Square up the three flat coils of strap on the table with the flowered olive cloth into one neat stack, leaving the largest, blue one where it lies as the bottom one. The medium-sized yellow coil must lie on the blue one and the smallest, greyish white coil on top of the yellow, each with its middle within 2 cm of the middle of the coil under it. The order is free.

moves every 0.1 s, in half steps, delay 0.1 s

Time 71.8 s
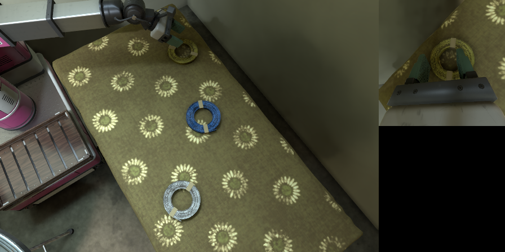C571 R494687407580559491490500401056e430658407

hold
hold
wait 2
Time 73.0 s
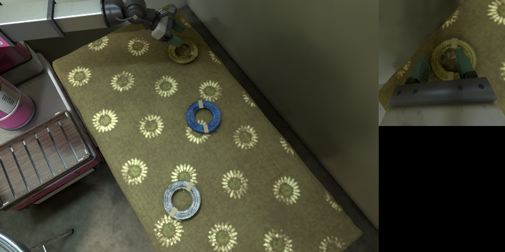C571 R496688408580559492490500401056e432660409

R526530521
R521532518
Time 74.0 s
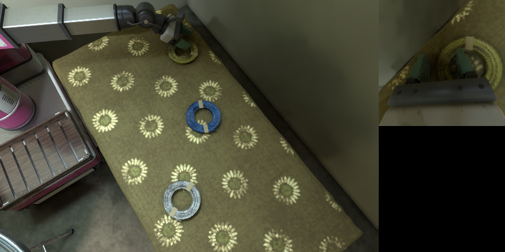C571 R502698413581558492490500400056e437669412

hold
R499498498
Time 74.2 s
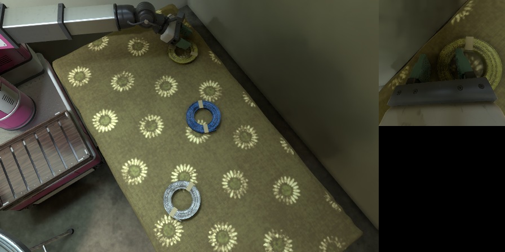C571 R502698413580559492490500400023e437668412

hold
hold
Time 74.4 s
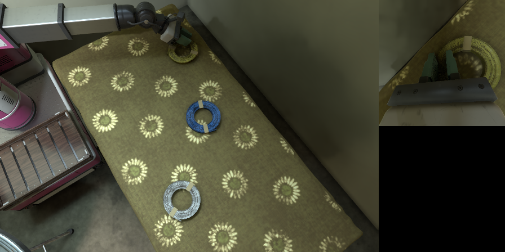C571 R502698413580559492490500400019e437668412

R499496498502500499495
R499486498
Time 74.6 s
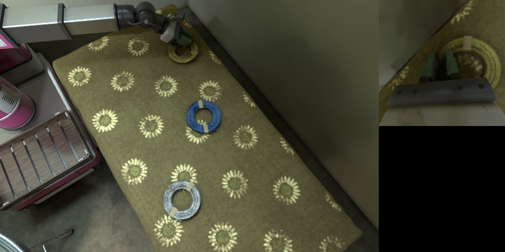C571 R502698413580559492490500400019e437668412

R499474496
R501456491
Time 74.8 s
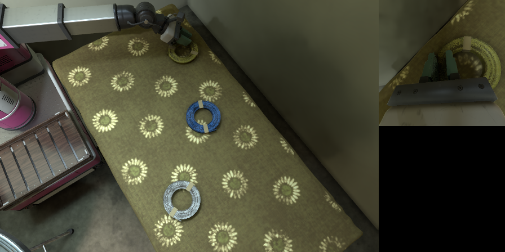C571 R502697413580559492490500400019e437668412

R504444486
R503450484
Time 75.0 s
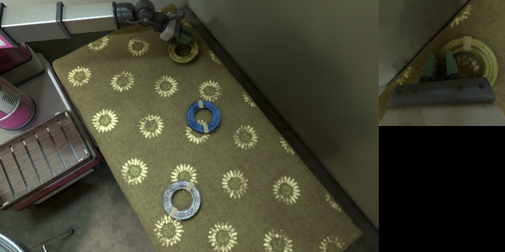C571 R502694412580559493490501400022e437665411

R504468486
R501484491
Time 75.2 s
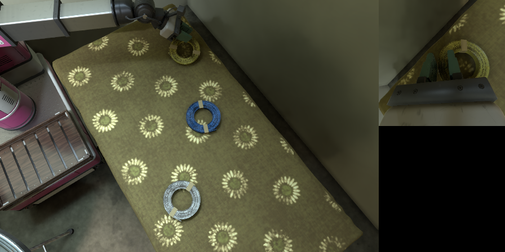C571 R502689410580559493490500400025e438660410

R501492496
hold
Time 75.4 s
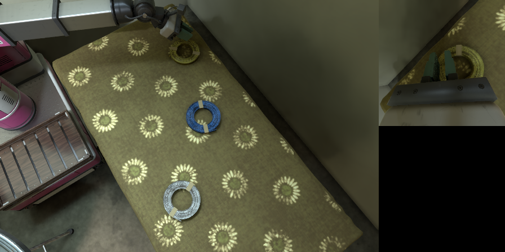C571 R502687410580559493490501400014e438658409

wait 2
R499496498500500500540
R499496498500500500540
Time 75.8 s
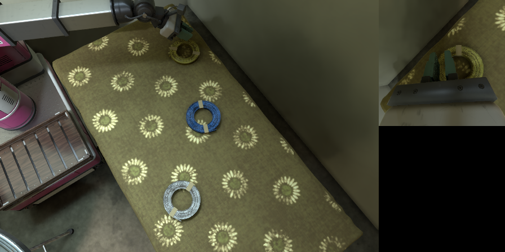C571 R502687410580559492490500400014e438658409

R499496498500500500540
R499498498500500500517
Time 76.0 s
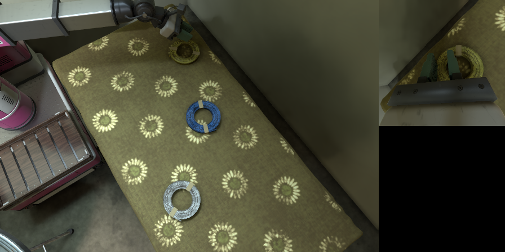C571 R502687409580559492490500400039e438658409

R500500500
R501506502
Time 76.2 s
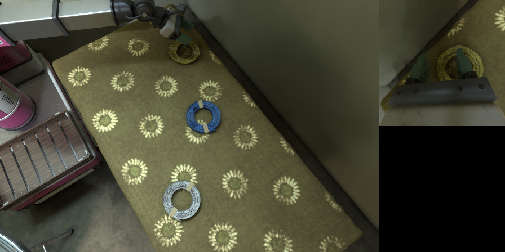C571 R502687409580559492490500400056e438658409

R500514506
R501528510
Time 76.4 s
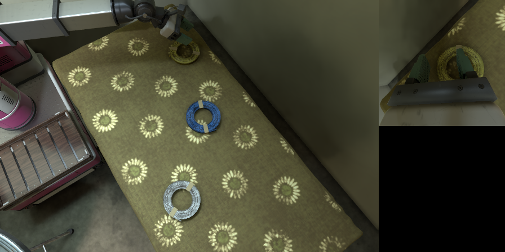C571 R503687410580559492490500400056e438659410

R504538511
R503538508
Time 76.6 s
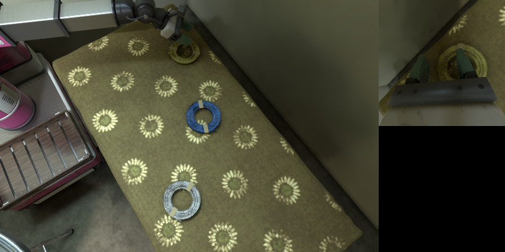C571 R503690411580559492490500400056e438661411

R501532504
R500520500
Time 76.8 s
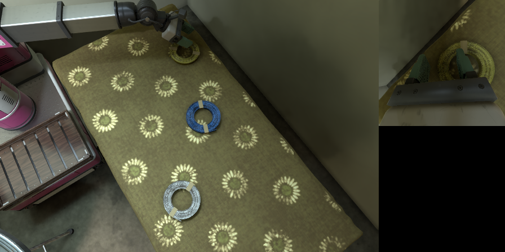C571 R503695412580559492490500400056e439665411

R500512500499502498500
hold
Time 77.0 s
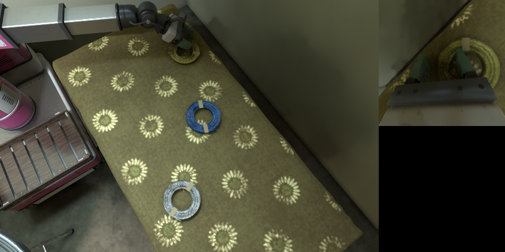C571 R503697412580559492490500400056e439668412

R497500499500500500500
hold
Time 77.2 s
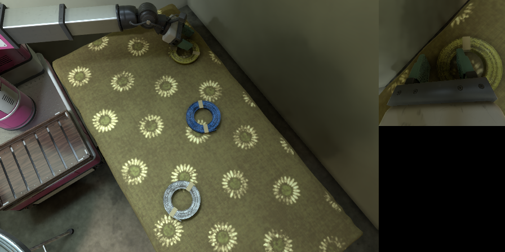C571 R503698412581558491490500401056e439669412

R499496498500500500460
hold
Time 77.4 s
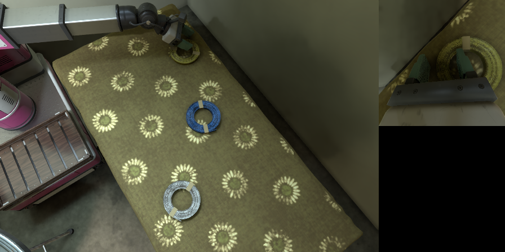C571 R503698412581559492490500401056e439669412

hold
hold
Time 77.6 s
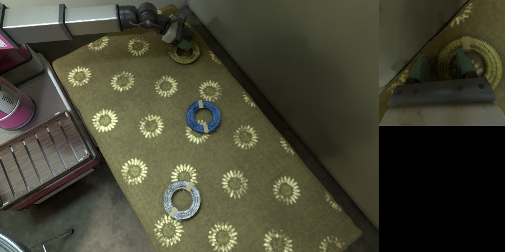C571 R503698412581559492490500401038e439669412

hold
hold
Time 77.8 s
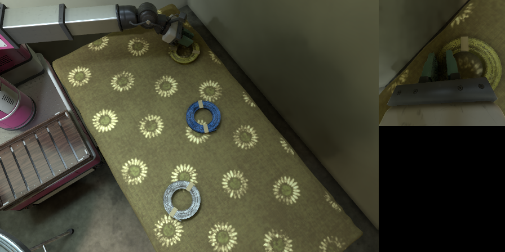C571 R503698412581558492490500401020e439669412

R499496498
R499486498500500500495
R499472496
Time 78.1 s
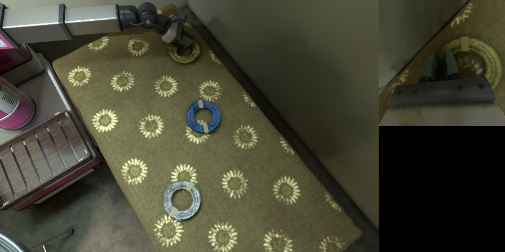C571 R503698412581558492490500401020e439669412

R501454491
R502444487
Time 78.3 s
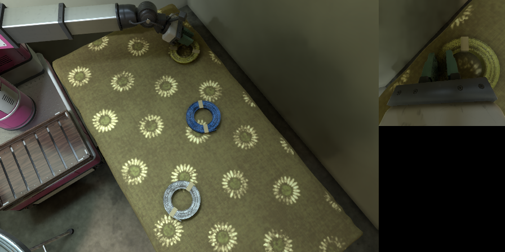C571 R503696412581559492490500401019e439667412

R503452484
R503468484
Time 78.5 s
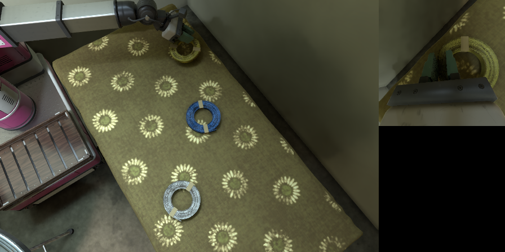C571 R504691411581559492490500401019e439662411

hold
hold
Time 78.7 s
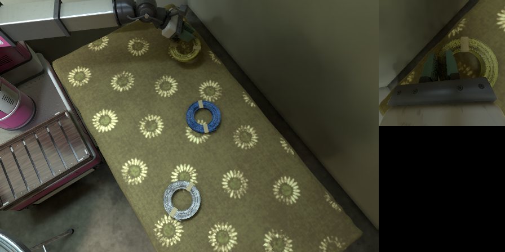C571 R504688409581559492490500401019e439659410

hold
hold
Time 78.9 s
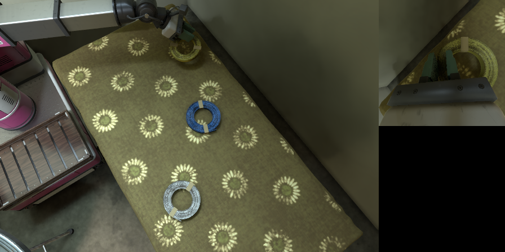C571 R504687409581559492490500401019e440659409

hold
hold
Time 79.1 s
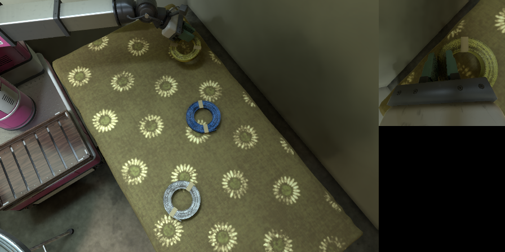C571 R504687409581559492490500401019e440659409

R501490491
R504482480
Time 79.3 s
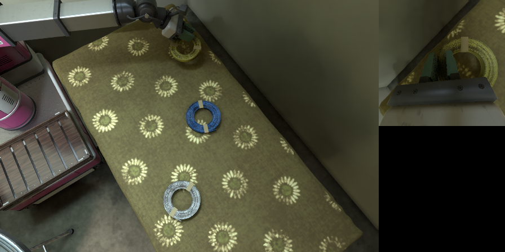C571 R504687409581559492490500401019e440659409

R510472461500502500500
R514468442500504500500
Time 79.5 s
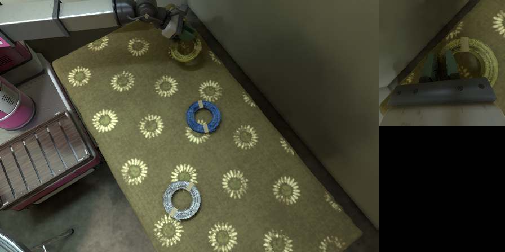C571 R505685407581559492490500401019e440656406

R521470419500508500500
R526472402500512500500
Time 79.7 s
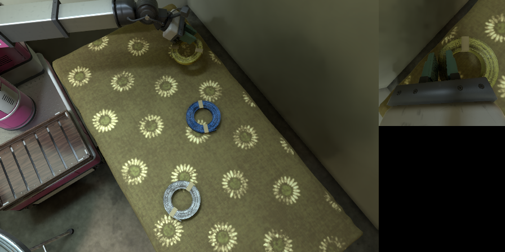C571 R507682400580559490488500401019e443654400

R529478393499514498500
R528486391499514498500
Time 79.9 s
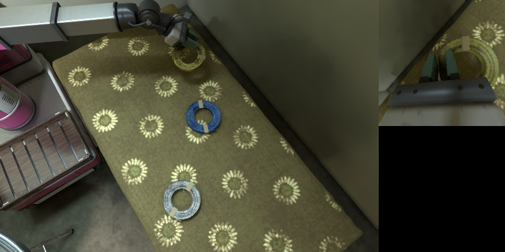C571 R509680390580559487484500401019e446652393

R528494391499514498500
R530498390500514500500
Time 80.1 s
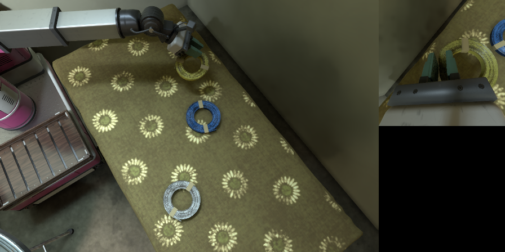C571 R512679382580558484480500402019e447652389

R529502393500514500500
R527508395500514500500
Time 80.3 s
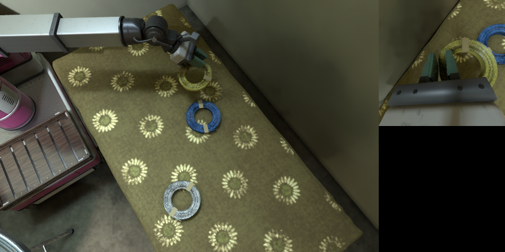C571 R515679371579558480475500403019e451652380

R525514400499514498500
R523518412499512498500
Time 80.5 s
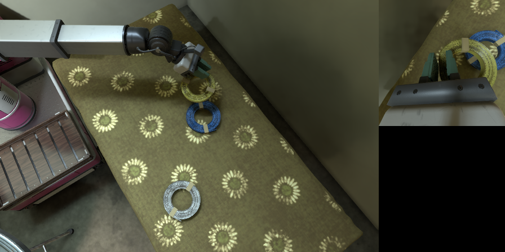C571 R518680360578558476471500404019e454653372

R518524424498508501500
R515532440498506501500
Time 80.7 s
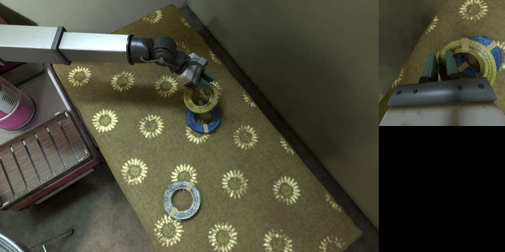C571 R521683349577558472466500406019e458656363

R510538456
R505540473
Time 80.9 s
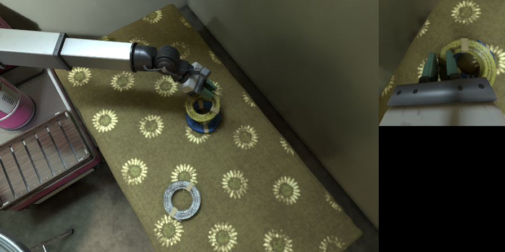C571 R522686344576558471465500406019e459658361

R503534484
R500528494
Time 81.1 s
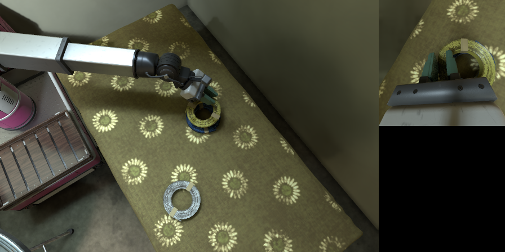C571 R523690341576558470464500407019e460662358

R499520498
R497512499502500499537
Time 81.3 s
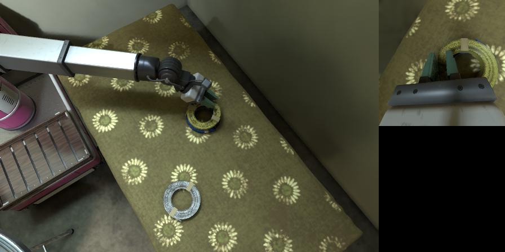C571 R523694340576558470464500407019e460665358

hold
hold
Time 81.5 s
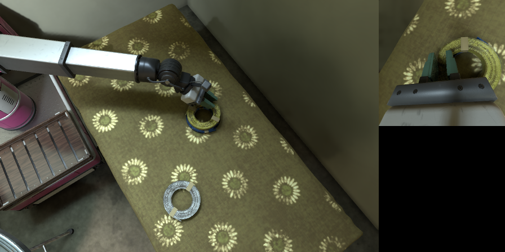C571 R523695340576558471464500407019e460667357

hold
hold
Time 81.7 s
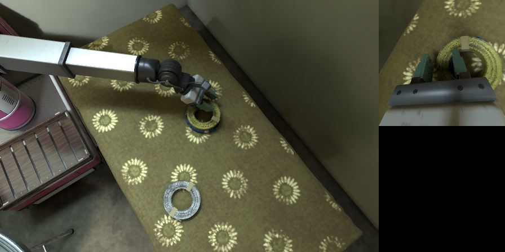C571 R523695340576558471464500407055e460667357

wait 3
R499486498
R498472494
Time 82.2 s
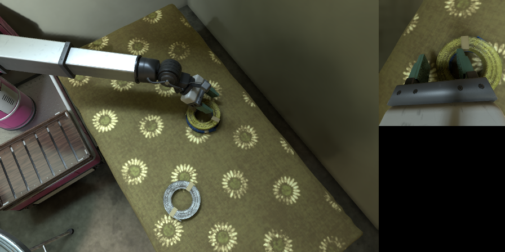C571 R523695340576558471464500407056e460667357

R495454479500502500500
R490442459500504500500
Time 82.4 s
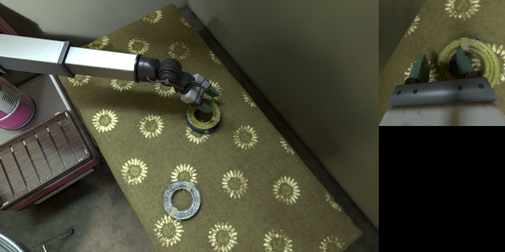C571 R523693340576558471464500407056e460665357

R483440432500508500500
R476446411500510500500
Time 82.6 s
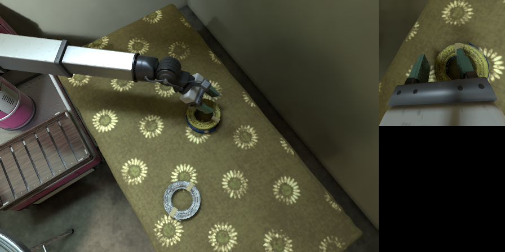C571 R522688336576558470463500407056e460660354

R470462394500514500500
R467474386500514500500
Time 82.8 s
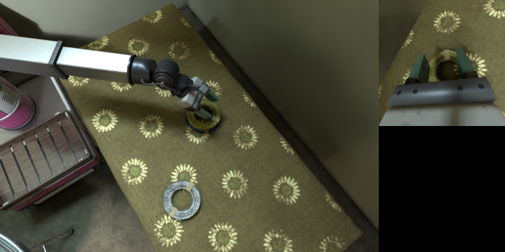C571 R520682328575558467460500408056e458655348

R467486385500516500500
R467494385500514500500
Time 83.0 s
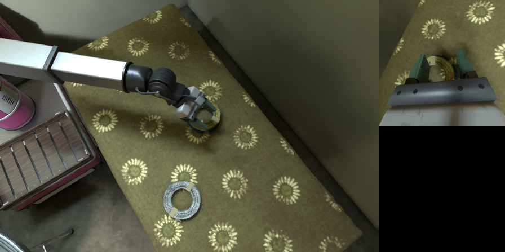C571 R517680317573558464455500411056e456653339

R467504386497514499500
R467510386497516499500
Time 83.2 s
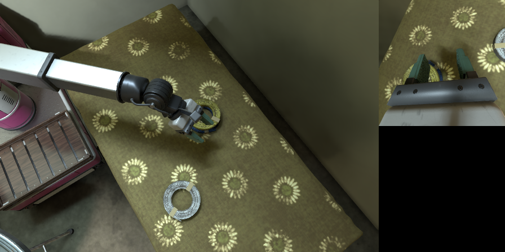C571 R513679305571558460451500413056e454652331

R470518394500516500500
R474520399500512500500
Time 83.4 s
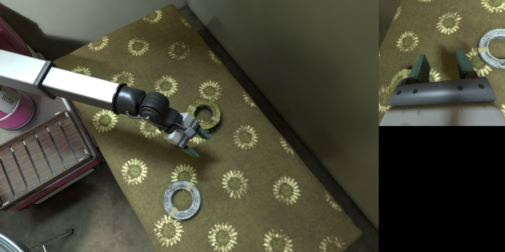C571 R509681291568557455445500416056e451654318

R478522417500508500500
R482522436500506500500
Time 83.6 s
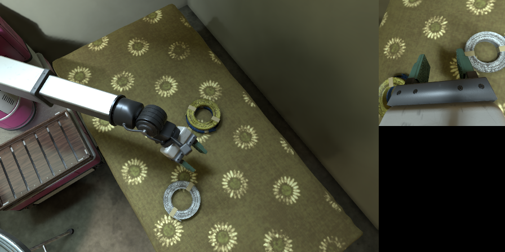C571 R507683283567557453443500418056e450655314

R488516458
R493510475
